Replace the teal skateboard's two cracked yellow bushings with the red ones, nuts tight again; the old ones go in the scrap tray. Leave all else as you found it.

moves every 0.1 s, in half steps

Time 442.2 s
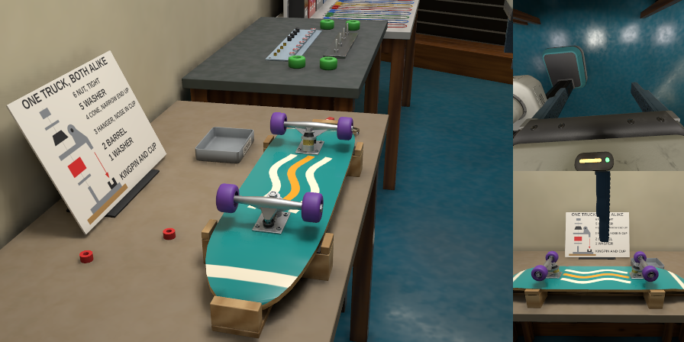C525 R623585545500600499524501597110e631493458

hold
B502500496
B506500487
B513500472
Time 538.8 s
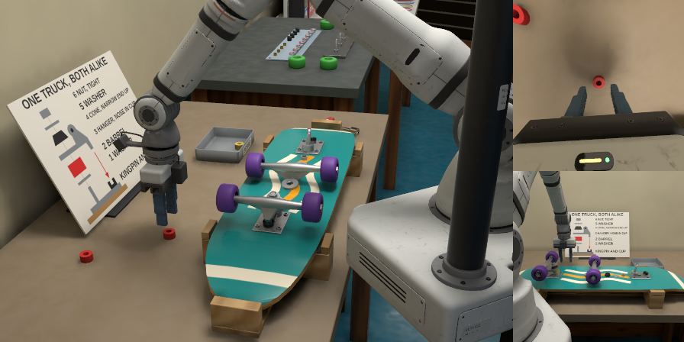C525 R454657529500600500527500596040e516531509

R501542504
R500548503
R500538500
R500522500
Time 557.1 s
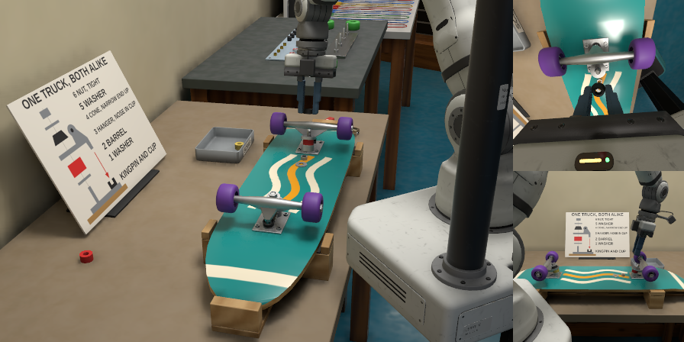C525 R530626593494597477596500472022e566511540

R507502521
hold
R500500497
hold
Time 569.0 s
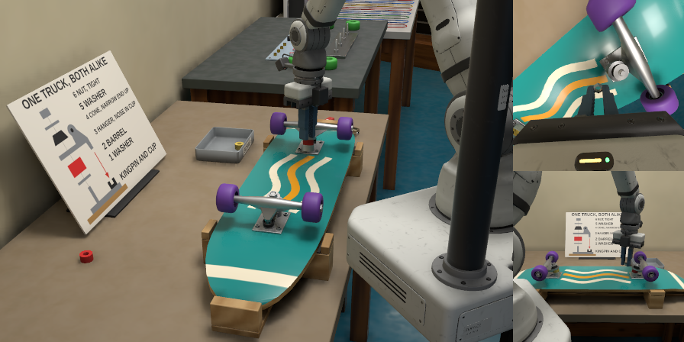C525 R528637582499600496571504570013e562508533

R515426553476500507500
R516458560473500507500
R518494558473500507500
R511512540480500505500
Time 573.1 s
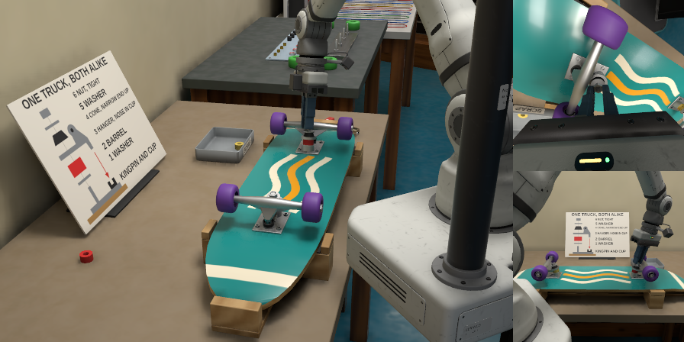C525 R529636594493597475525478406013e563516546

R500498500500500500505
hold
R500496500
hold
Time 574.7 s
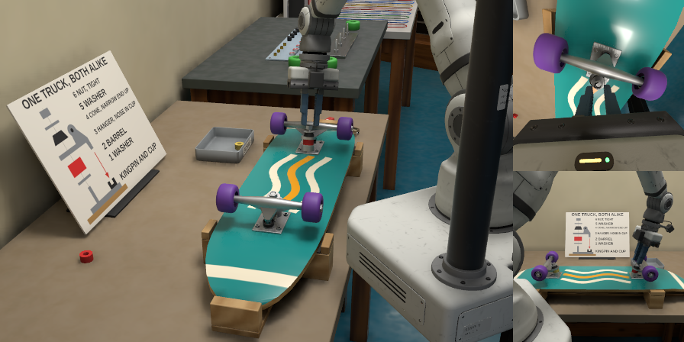C525 R531634593493597475598512517018e565514544

R507500502508402526500
R506502503508404523500
R501508501505432517500
R499514499501468507492
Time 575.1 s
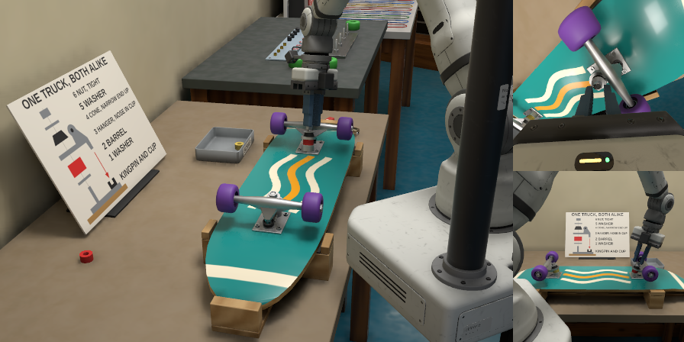C525 R531635593492597475572523566018e565515545

R499514499
hold
R497504500501502499496
R497504500501504499500
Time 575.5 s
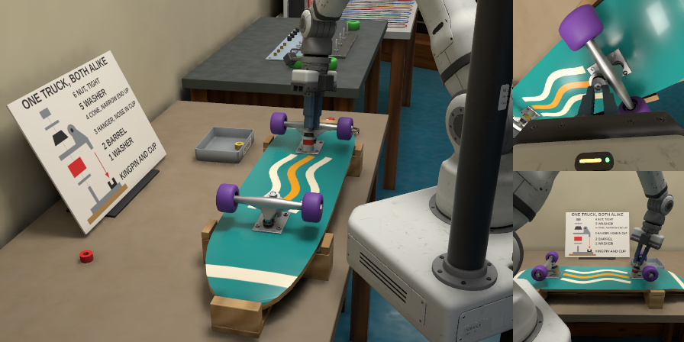C525 R531635593493597475571522567013e565515546

R497504500497536491496
R496504499493580482500
R493504498490610473500
R493504498490618470500
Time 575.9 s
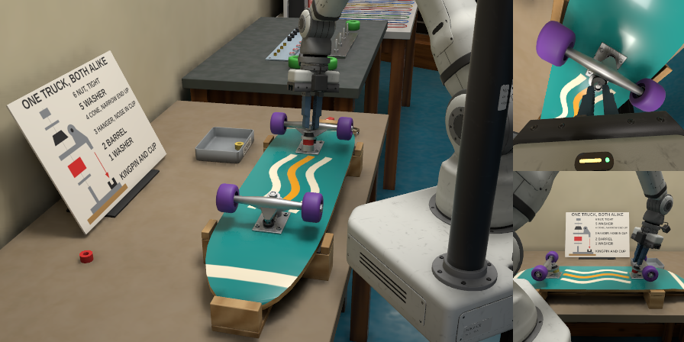C525 R531635593493597475595514528013e565515545

R493504501490618470500
R494506503492618472500
R494506503492618472500
R496506504490618470500
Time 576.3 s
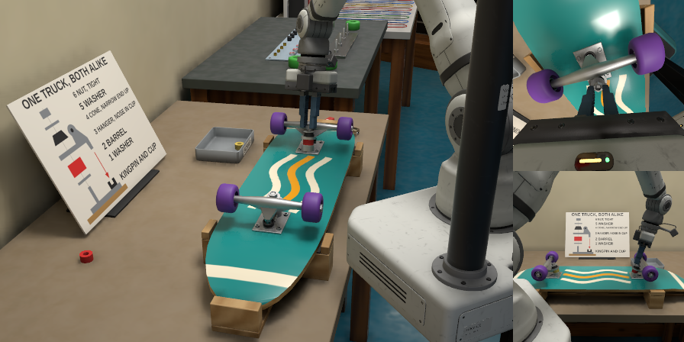C525 R529635593493597475586494450013e564515545

R497506506490618470500
R499506504492614472500
R500506503495582480500
R501506501497538491510
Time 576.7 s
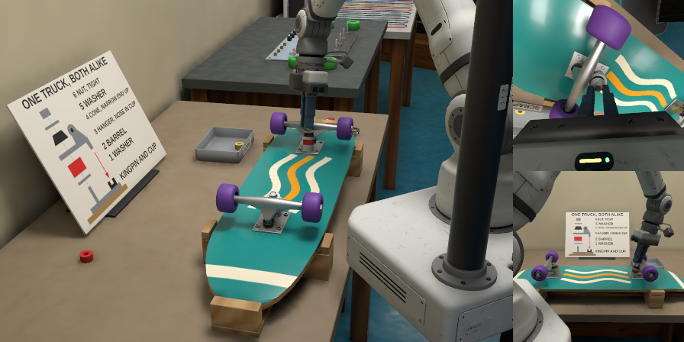C525 R529635594493597475527478406013e563516546

R503504500500510497505
hold
hold
hold
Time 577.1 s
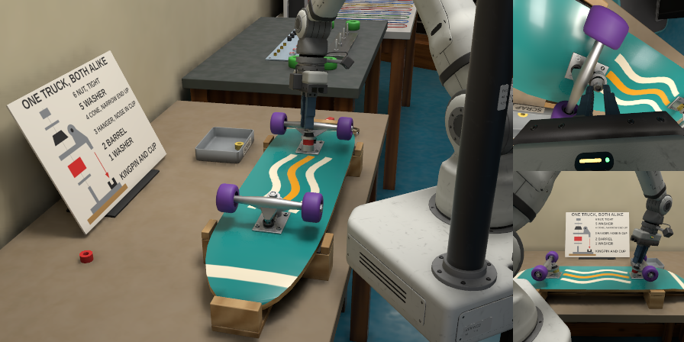C525 R529635594493597475526478406016e564516546

R501504499
hold
hold
R500498500500498500500
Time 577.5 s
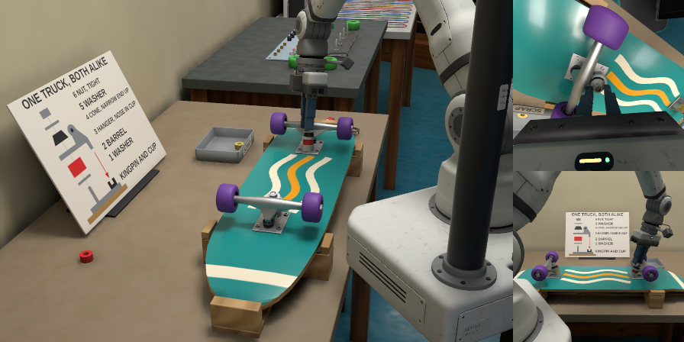C525 R529636594493597475525478406018e563516546

R500492500501476507500
R500484500503444514500
R501484499507418521500
R503492497508406523500
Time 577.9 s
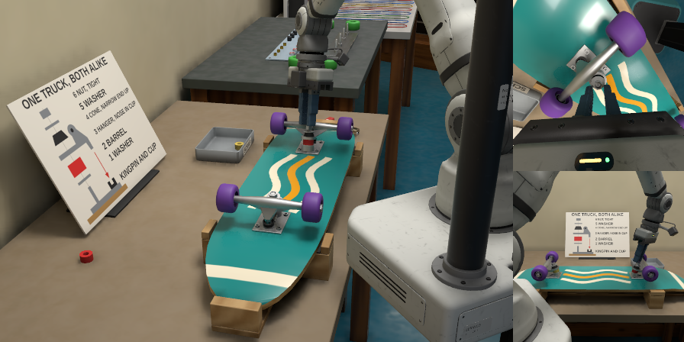C525 R529634594493597475563485424018e564515545

R504498496508402526500
R504500496507402524500
R506500497508402526500
R507500499508402526500
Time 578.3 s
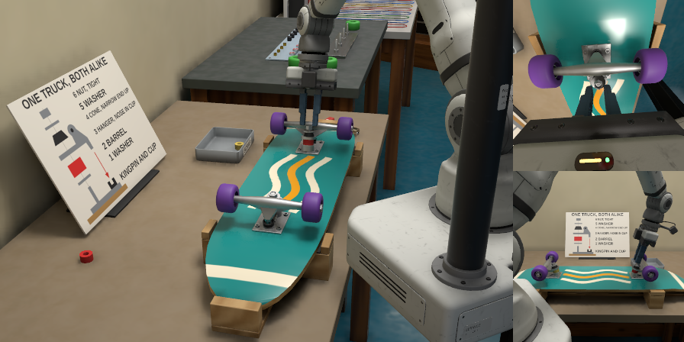C525 R530634593493597475596500474018e564515545

R508500500508400526500
R507500502508400523500
R506500500508400523500
R504502501507404524500
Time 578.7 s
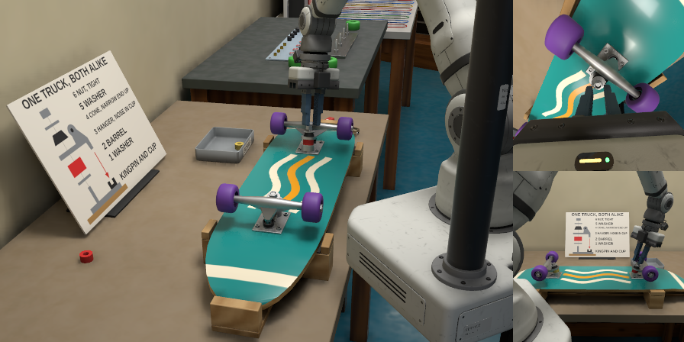C525 R531634593493597475589517542018e565514545

R503508500505432517500
R499514501503470509492
R496514499
R499508499500500500500
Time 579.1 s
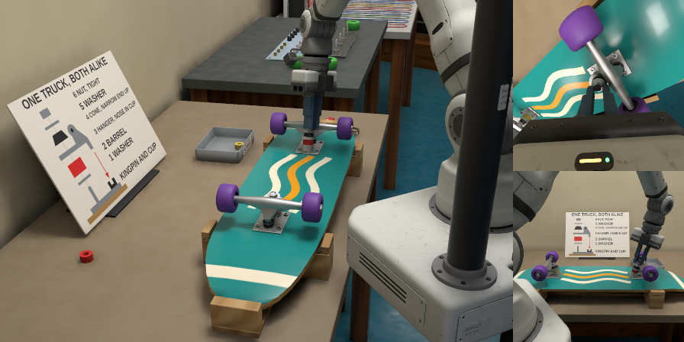C525 R531635593493597475571522567013e565515546

R499504499500500500495
R499504499499504499500
R499504499496538490500
R497504497495580480500
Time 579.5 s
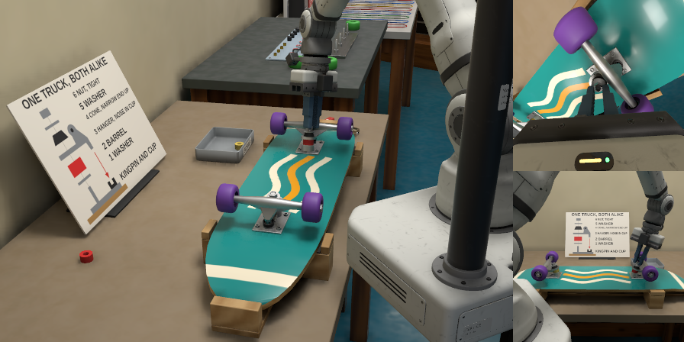C525 R531635593493597475582520554013e565515546

R494504497492608472500
R493504498490616470500
R494504500489618472500
R494504500492618472500
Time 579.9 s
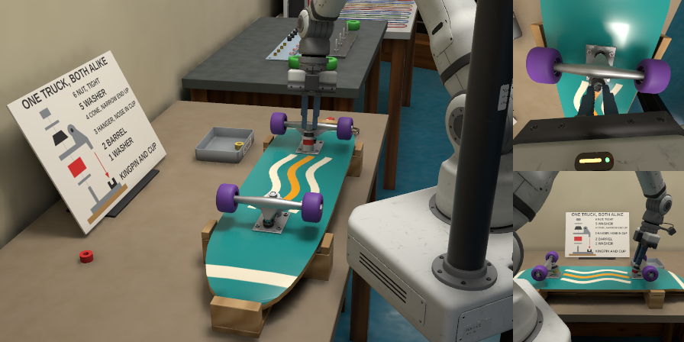C525 R530635593493597475598502479013e564515545

R496506501490618470500
R494506503490618470500
R496506504490618473500
R497506503492616472500
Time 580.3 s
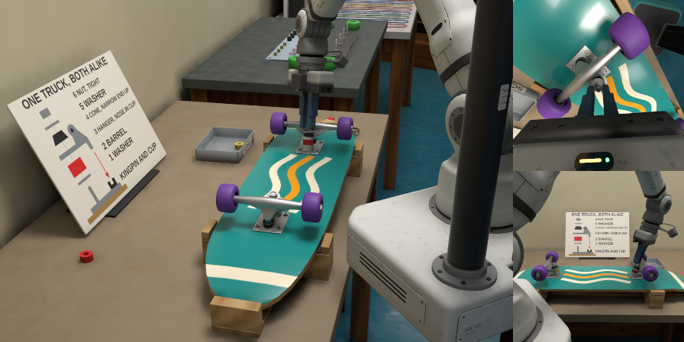C525 R529635593493597475559484421013e564516546

R499506501495582480500
R500506500497538491510
R500504500499510499505
hold
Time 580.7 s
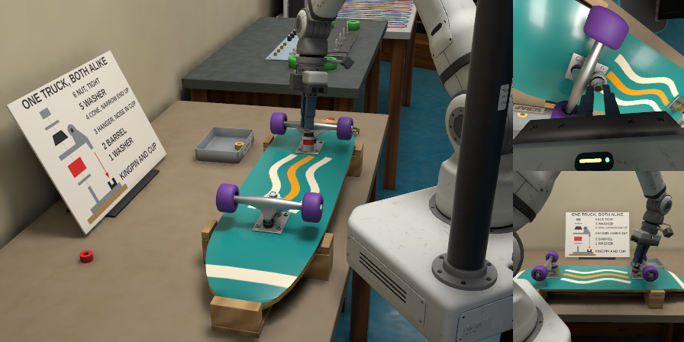C525 R529636594493597475526477406018e563516546

hold
hold
R500494500503476506500
R500486500505444514500
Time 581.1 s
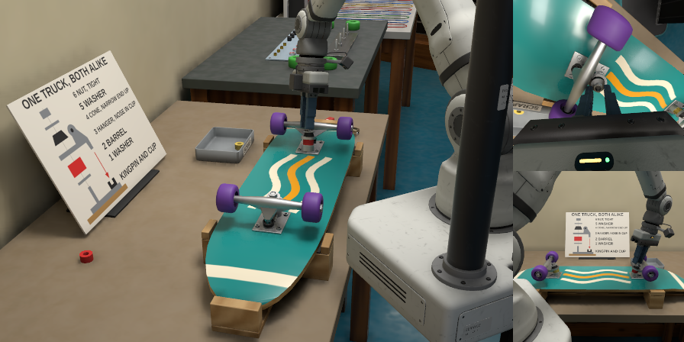C525 R529635594493597475536479409018e563516546

R501484499507418521500
R504492496507406524500
R506498494507402524500
R504500496508402526500
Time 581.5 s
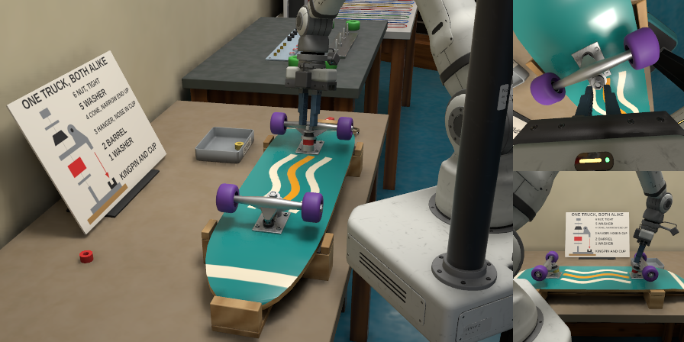C525 R529634593493597475586493450018e564515545

R506498497508402526500
R507500499508400526500
R507500499508400523500
R506500500510400524500
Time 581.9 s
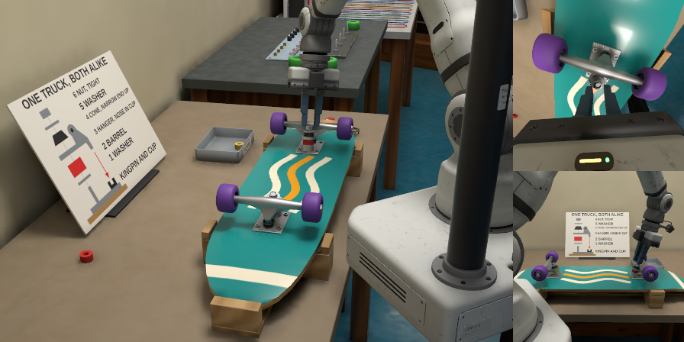C525 R531634593493597475598511517018e565514545

R504500501508400526500
R506502503507404524500
R504508501504432516500
R499514499
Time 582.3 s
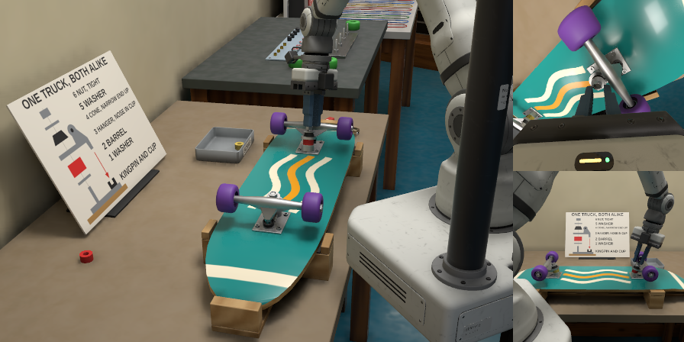C525 R532635593493597475572522566018e565515545

R496514499501494501500
R497508500
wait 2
R500500500500500500492
hold
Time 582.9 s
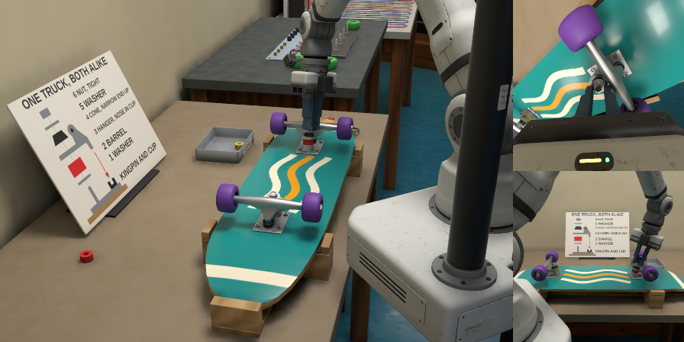C525 R531636593493597475571522567018e565515546

hold
hold
hold
hold
R500500500499516496496
